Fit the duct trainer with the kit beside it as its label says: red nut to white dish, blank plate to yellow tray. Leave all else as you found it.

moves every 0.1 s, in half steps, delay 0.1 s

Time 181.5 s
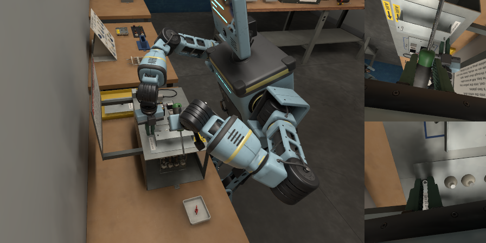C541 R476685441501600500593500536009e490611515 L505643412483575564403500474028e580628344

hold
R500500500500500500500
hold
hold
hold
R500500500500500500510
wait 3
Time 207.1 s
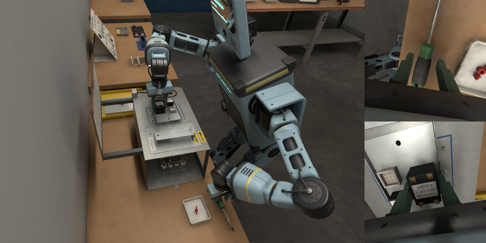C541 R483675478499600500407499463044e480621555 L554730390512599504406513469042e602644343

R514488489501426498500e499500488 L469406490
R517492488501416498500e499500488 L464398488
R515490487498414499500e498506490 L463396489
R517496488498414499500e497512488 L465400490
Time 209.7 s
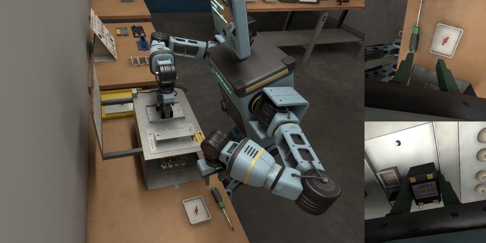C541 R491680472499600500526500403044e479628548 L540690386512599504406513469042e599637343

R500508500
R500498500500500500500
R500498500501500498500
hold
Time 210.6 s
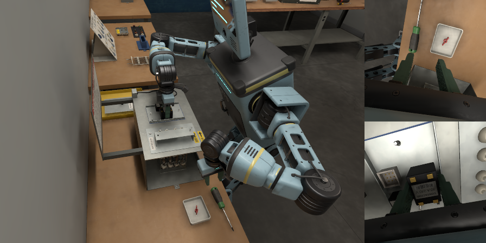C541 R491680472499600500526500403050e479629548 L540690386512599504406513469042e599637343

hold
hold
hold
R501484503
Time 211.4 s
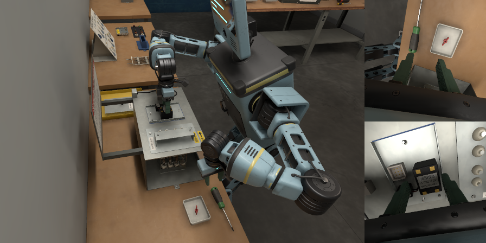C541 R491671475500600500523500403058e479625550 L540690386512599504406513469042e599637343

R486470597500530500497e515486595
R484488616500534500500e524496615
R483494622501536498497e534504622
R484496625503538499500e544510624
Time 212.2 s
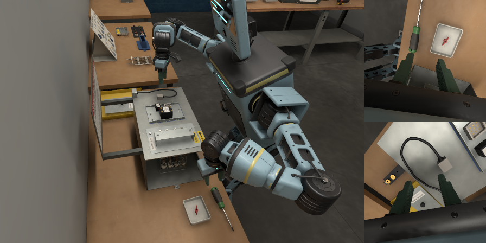C541 R484665524500600500472500404045e494625595 L540690386512599504406513469042e599637343

R483496627502536501495
R483500622503536499500
R484506616503538499497
R485520603502538501500
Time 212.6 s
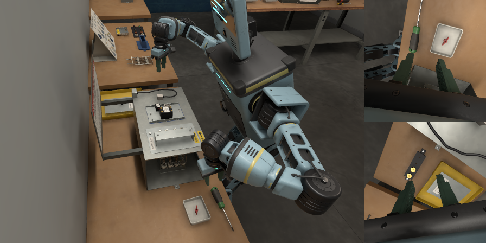C541 R480665554501600500443501418038e517632618 L540690386512599504406513469042e599637343

R487536589502538501500
R489556570502538501500
R491574553500538500500
R495594535500538500500
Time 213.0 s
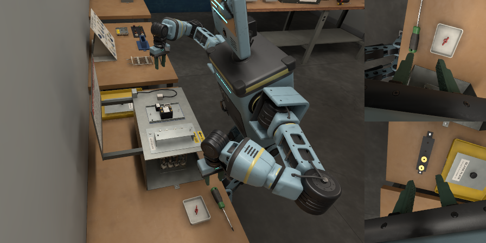C541 R478676570501600500422500437038e530636625 L540690386512599504406513469042e599637343

R499608522502538501500
R500618513502536501500
R500624509500536500500
R502622505500532500500
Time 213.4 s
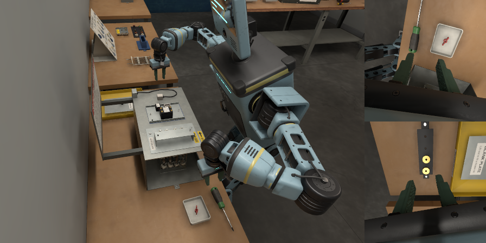C541 R477698573501600500409501458038e533638626 L540690386512599504406513469042e599637343

R501616503502526501500
R501596503500516500500
R501568503499506502500
R500536500499502502500
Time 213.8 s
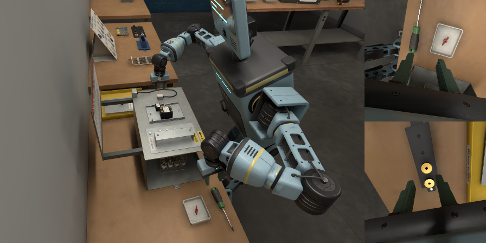C541 R477722574501600500403501474038e530641625 L540690386512599504406513469042e599637343

R500512500
hold
hold
R498526495
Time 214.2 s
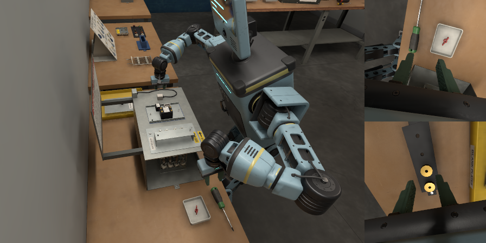C541 R477725574501600500403501475038e529642624 L540690386512599504406513469042e599637343

R498550490501500503500
R499556493
R499544497
R500524500
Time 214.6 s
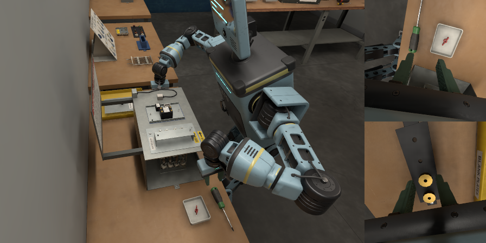C541 R477734573500600500403500475038e526645622 L540690386513599504406513469042e599637343

hold
hold
R500500500500500500462
hold
hold
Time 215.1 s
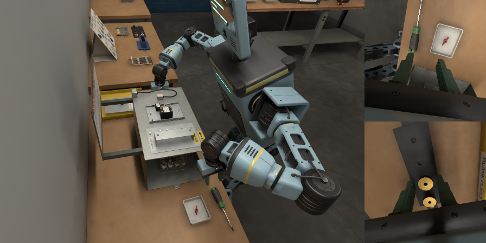C541 R477736573500600500403500475027e525646622 L540690386512599504406513469042e599637343

hold
R500496500
R500480500
R498458499500498500500
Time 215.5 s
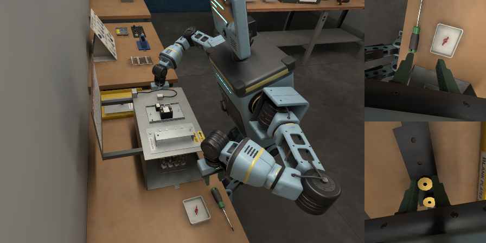C541 R477735573500600500403500475025e525645622 L540690386512599504406513469042e599637343

R498428499500494500500
R499402497500488500500
R499384497500476500500
R499374497499462497500
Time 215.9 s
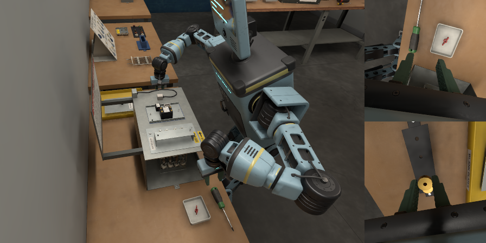C541 R477718572499600500405499468025e530641625 L540690386512599504406513469042e599637343

R498372495499446497500
R499372493498432499500
R500372491500424500500
R501376487500420500500
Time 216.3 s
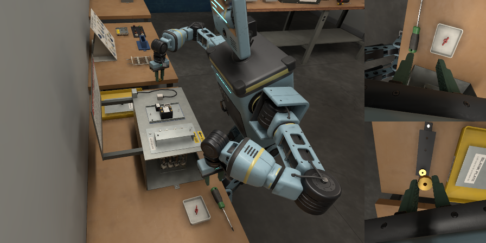C541 R477690572499600500428499431025e532637625 L540690386513599504406513469042e599637343

R505390476499418497500
R509406462499418497500
R516428441498420499500e449482476
R525450423498420499500e444480469
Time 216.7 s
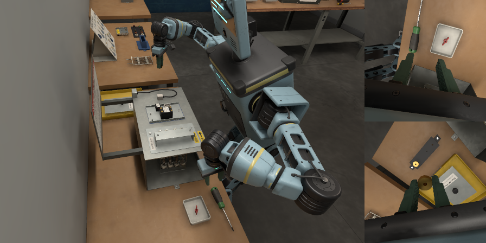C541 R479667565500600500481500402025e523635622 L540690386513599504406513469042e599637343

R531474404500420500500e434482462
R538492390500420500500e423486447
R542498381498422499500e416488434
R544502377496422498500e414486420
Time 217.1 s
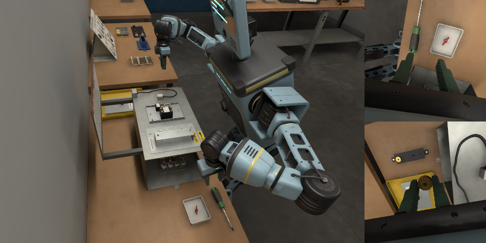C541 R486662543500600501541501409025e507631610 L540690386512599504406513469042e599637343

R542506376498420499500e413484407
R542506376498420499500
R542504376498422499500
R542506376498422499500
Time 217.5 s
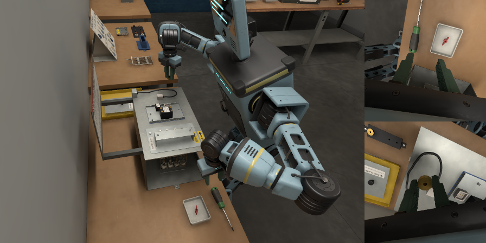C541 R495663517500600501586500449025e488629587 L540690386512599504406513469042e599637342

R541506378498422499500e446496369
R540512386496426498500e464496373
R531532409496440498500
R522554438498458499500
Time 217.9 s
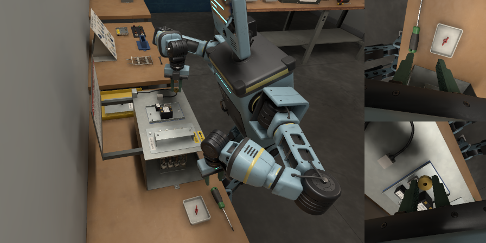C541 R504665491501600501600499503025e479629560 L540690386512599504406513469042e599637343

R513560468498480499500
R505552489498494499500
R500530500
hold
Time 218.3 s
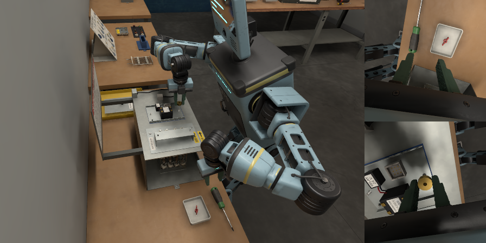C541 R507677485501600500598499518025e478636555 L540690386513599504406513469042e599637343

hold
hold
R499502497501500503500
R498504495
R499508493
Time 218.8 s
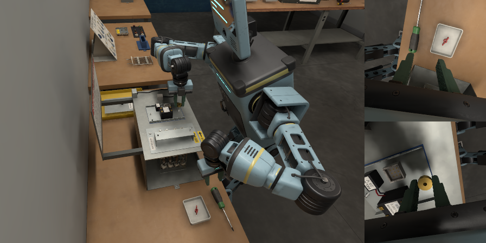C541 R506677485500600500598500517025e478636555 L540690386512599504406513469042e599637343

R498510495
R499510497
R500510500
R502512501
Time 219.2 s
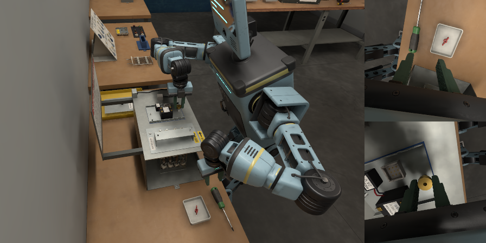C541 R506679484500600500598500517025e478637554 L540690386512599504406513469042e599637343

R500512500499500502500
R500510500
R500510500
R500512500
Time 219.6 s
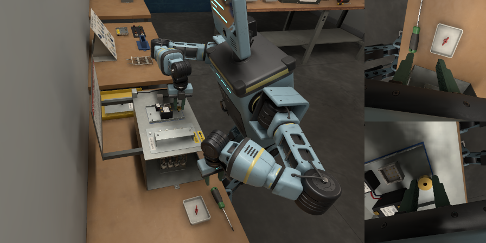C541 R506682484499600500598501517025e478639554 L540690386512599504406513469042e599637343

R500510500
R498508499
R498500499
hold
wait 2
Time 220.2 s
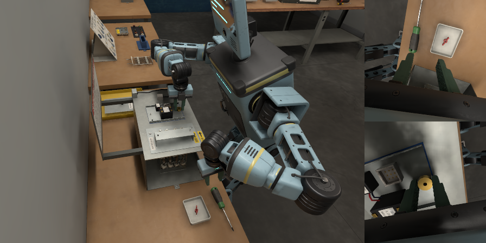C541 R506682484499600500598501518025e478639554 L540690386512599504406513469042e599637343

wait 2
R497500501501522498500
R497500501501546498500
R499500502501578498500
R499500502501606498500
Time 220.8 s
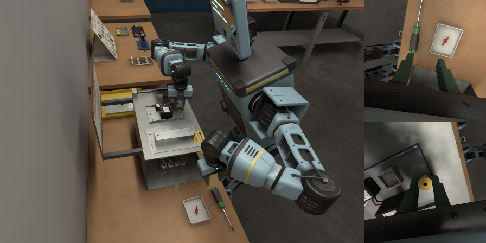C541 R506682484500600500600500494025e478639555 L540690386512599504406513469042e599637343

R499500502503618499500e500490504
R499500502503620499500
R499500502502618501500
R499500502502618501500e499490502
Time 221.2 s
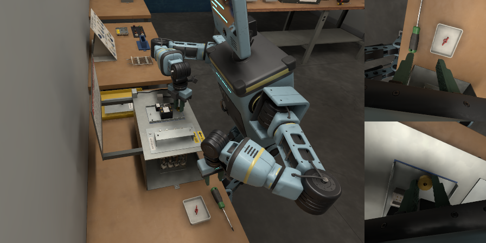C541 R506682484500600500559500419025e479638555 L540690386512599504406513469042e599637343

R499500502502618501500
R500500500504618500500
R500500500504618500500e500488496
R500500500504620500500
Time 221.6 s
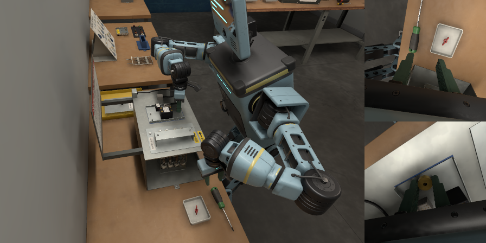C541 R506683484500600500475500403025e478636556 L540690386512599504406513469042e599637343

R500500500504620502500
R500500500502618501500e501486503
R498500499503618499500
R498500499503620499500
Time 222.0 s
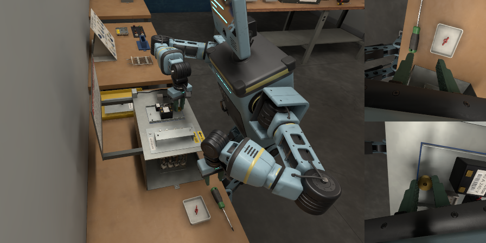C541 R506683484500600500414500449025e479634556 L540690386512599504406513469042e599637343

R498500499502620501500
R498500499502618501500e500484504
R498500499502618501500
R498500499502620501500
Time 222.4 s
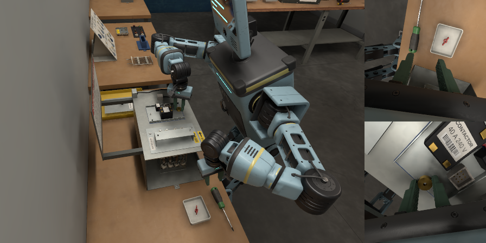C541 R507683484501600500406500535025e479632556 L540690386512599504406513469042e599637343

R496500498501620503500
R496500498503618504500
R496500500504618502500e501480503
R496500500502620501500
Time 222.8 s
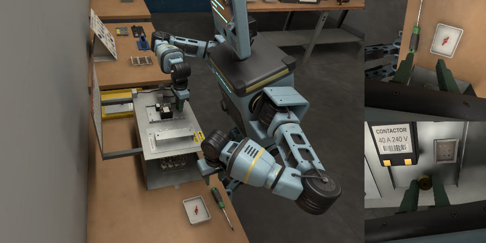C541 R507683484501600500479500598025e479628556 L540690386512599504406513469042e599637343

R496500500504620502500
R496500500504614502500
R497500501504590502500
R497500501502558501510
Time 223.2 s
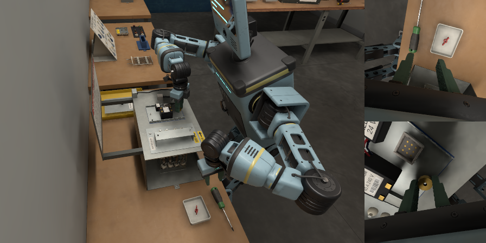C541 R507683484501600500560500580025e479626556 L540690386512599504406513469042e599637343

R497500501502508501507
R497500501500460500500
R500500500500420500500e499504497
R500500500500394500500
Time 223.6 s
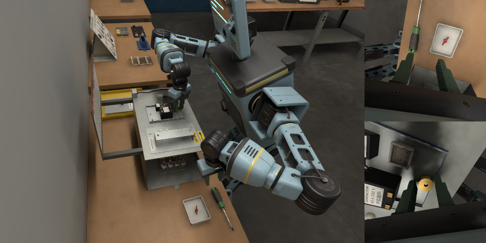C541 R506683484500600500555500583032e479627556 L540690386512599504406513469042e599637343

R502500501498382499500
R500500500498380499500e498510504
R500500500498382499500
R500500500498382499500
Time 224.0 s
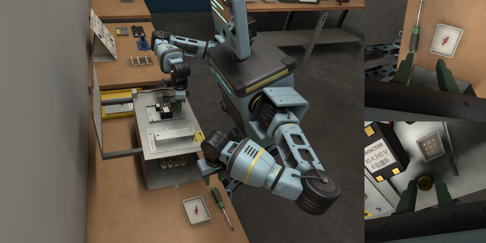C541 R506683484500600500482500598032e479629556 L540690386512599504406513469042e599637343

R500502500498382499500
R500500500498382499500e500510496
R500500500498380499500
R500500500498380499500e500508496
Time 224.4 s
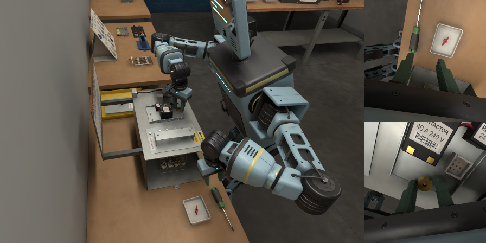C541 R506683484501600500408501538032e479632556 L540690386513599504406513469042e599637343

R500500500497382501500
R500500500497382501500
R500500500500382500500e499508497
R500500500500382500500
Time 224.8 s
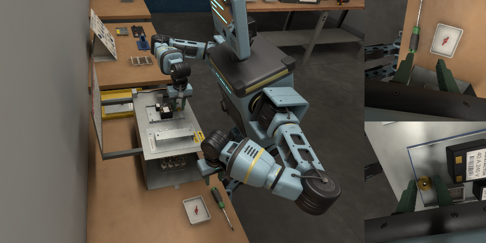C541 R506683484500600500412500452032e479635555 L540690386512599504406513469042e599637343

R500500500498380499500e500504500
R500502500498380499500
R500500500498382499500
R500500500498382499500
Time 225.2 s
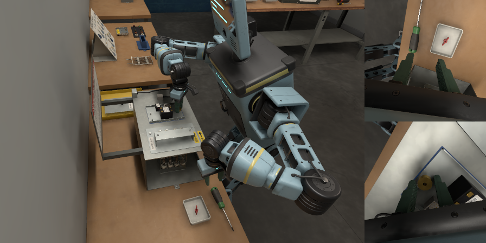C541 R506683484500600500483500401032e478637555 L540690386512599504406513469042e599637343

R500500500498382499500e500504500
R500500500498382499500
R500500500498382499500
R500500500498380499500
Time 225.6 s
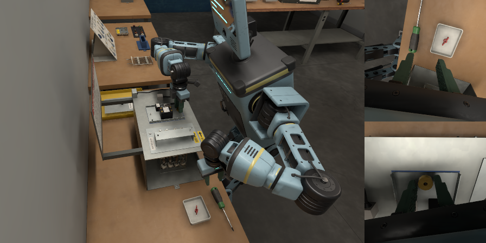C541 R506683484500600500557500418032e478638555 L540690386512599504406513469042e599637343

R500500500498380499500e500504500
R500500500498386499500
R500500500498408499500
R500502500498434499500
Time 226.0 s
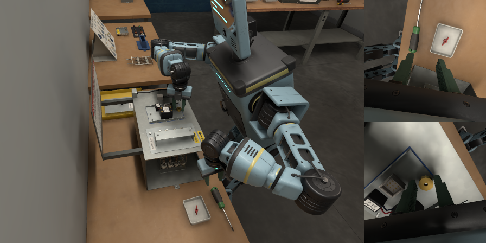C541 R506683484500600500600500501032e478640555 L540690386512599504406513469042e599637343

R500500500500464500500
hold
hold
hold
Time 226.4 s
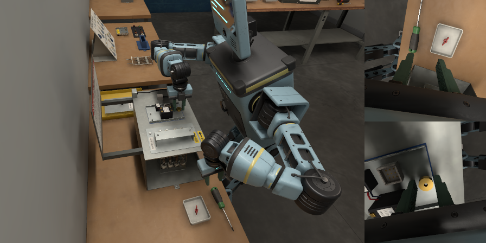C541 R506683484500600501597499523032e478640555 L540690386512599504406513469042e599637343

R501500498497524501468
R503500499497552501500
R500500500500582500500e500488504
R500500500502602501500
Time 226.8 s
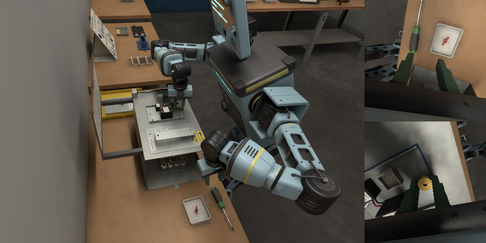C541 R506683484500600499600500497024e479640555 L540690386512599504406513469042e599637343

R500500500502614501500
R500500500500618500500
R500500500501618498500
R500500500503618499500e500488500
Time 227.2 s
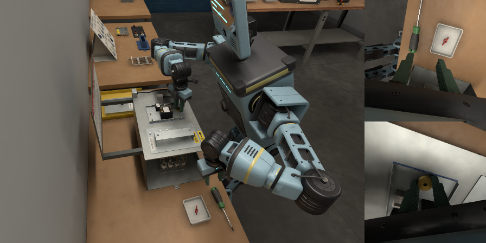C541 R506683484500600499554499416024e479638555 L540690386512599504406513469042e599637343

R500500500502618501500
R500500500502618501500
R500500500501620498500
R500500500501620498500e500488504
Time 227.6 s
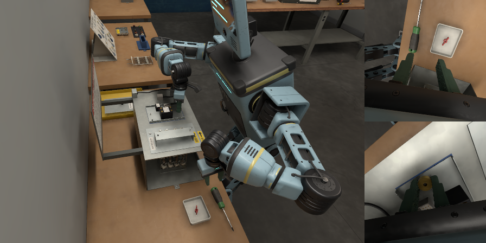C541 R506683484500600499468499405023e479637556 L540690386512599504406513469042e599637343

R500500500503618499500
R500500500503618499500
R500500500503620499500
R500500500503620499500e500486500
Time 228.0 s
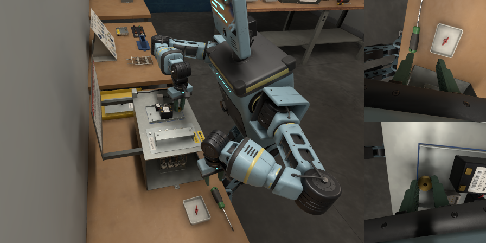C541 R506683484499600499406499465023e479635556 L540690386512599504406513469042e599637343

R500500500501618498500
R500500500501618498500
R500500500501618498500
R500500500501618498500e502486501
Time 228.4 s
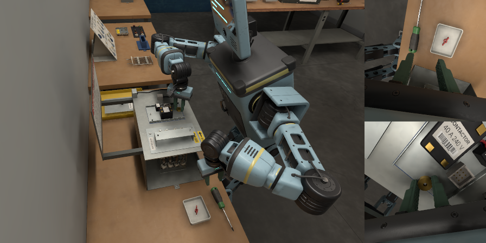C541 R506683484500600500409500541023e479633556 L540690386512599504406513469042e599637343

R500500500500620500500
R500500500502620501500
R500500500503618499500
R500500500501618498500e502486501
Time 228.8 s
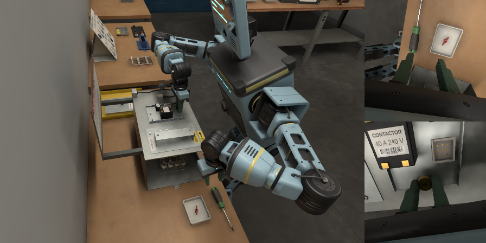C541 R506683484500600499475500597023e479630556 L540690386512599504406513469042e599637343

R500500500500620500500
R500500500502616501500
R500500500503596499500
R500500500501568498510
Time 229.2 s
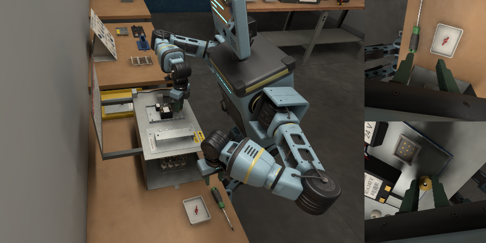C541 R506683484499600499557501582023e479628556 L540690386512599504406513469042e599637343

R500498500501518498509
R500500500500466500500e501496498
R500500500500424500500
R500500500500396500500
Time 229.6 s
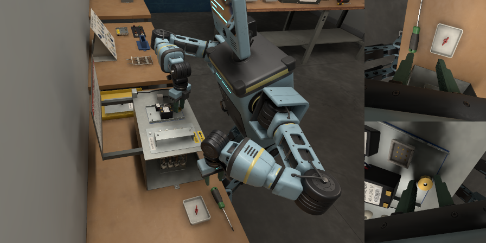C541 R506683484500600499549501587032e479627556 L540690386512599504406513469042e599637343

R500500500500384500500
R500500500498382499500e499510502
R500500500497382501500
R500500500499380502500
